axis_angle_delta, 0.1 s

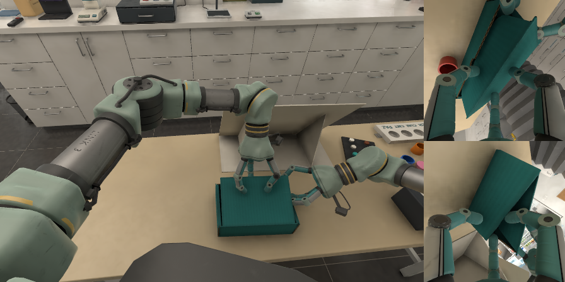R 474 -127 63, -23 80 -55, -16 53 83, 44, tips 0 -30 133, 26 13 134, -26 13 133. L 446 -23 115, -44 -12 -89, -20 -95 23, 60, tips 0 38 147, 34 -18 147, -33 -18 146. Base. Camera 105 18 623, 68 16 -71, 23 -97 0

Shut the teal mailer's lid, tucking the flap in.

right position: 0.3 -1.1 -0.1; rotation: -0.68 0.01 -0.74 0.9; gripper: 4.4; thumb: 0.0 0.1 0.0; index: 0.2 -0.4 -0.2; middle: -0.3 -0.5 -0.2
left position: 0.3 0.2 -0.7; rotation: 0.29 -0.95 0.06 9.5; gripper: 5.7; thumb: 0.0 0.0 -0.1; index: -0.4 0.0 -0.1; middle: 0.6 -0.4 0.0
base: 0.0 0.0 0.0
